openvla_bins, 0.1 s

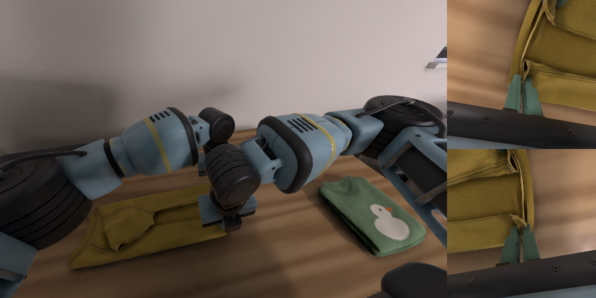R 4 186 376, -3 71 70, 97 -16 21, 7. L -16 116 468, 1 83 55, -97 15 -21, 5. Base. Head -16 38. Camera 1166, 0 -78 -62

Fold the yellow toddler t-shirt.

128 122 124 128 128 128 4 127 123 123 128 128 128 0 128 128 128 128 128
